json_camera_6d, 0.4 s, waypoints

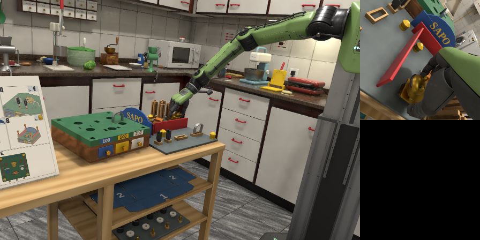R -19 -21 1383, -30 85 43, -71 10 -69, 38, tips 15 10 124, 15 83 125, 6 43 74, -10 40 66. Base. Camera 1225, 12 -95 -28
{"arm": {"position": [-0.019, -0.021, 1.383], "rotation": [0.632, 0.515, -0.579, -0.715, 0.100, -0.692], "gripper": 0.038, "thumb": [0.015, 0.010, 0.124], "index": [0.015, 0.083, 0.125], "middle": [0.006, 0.043, 0.074], "ring": [-0.010, 0.040, 0.066]}, "base": [0.000, 0.000, 0.000]}

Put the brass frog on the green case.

{"arm": {"position": [-0.018, -0.022, 1.383], "rotation": [0.631, 0.516, -0.579, -0.715, 0.099, -0.692], "gripper": 0.032, "thumb": [0.015, 0.016, 0.124], "index": [0.015, 0.076, 0.125], "middle": [0.006, 0.044, 0.074], "ring": [-0.010, 0.039, 0.065]}, "base": [0.000, 0.000, 0.000]}
